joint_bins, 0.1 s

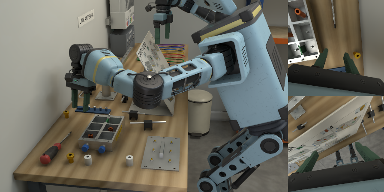R joints 143 4 -79 92 -64 101 -87, 379 52 1134, 0 0 -100, 0 -100 0, 110. L joints 101 65 -58 85 -109 106 -82, 529 518 955, 3 16 -99, 99 -12 1, 47. Torso joints 390. Base. Camera -149 1353 1468, 40 -82 -41, -90 -43 -1

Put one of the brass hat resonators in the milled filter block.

128 128 128 128 128 128 128 255 129 125 127 126 126 120 98 108 128 128 128 128
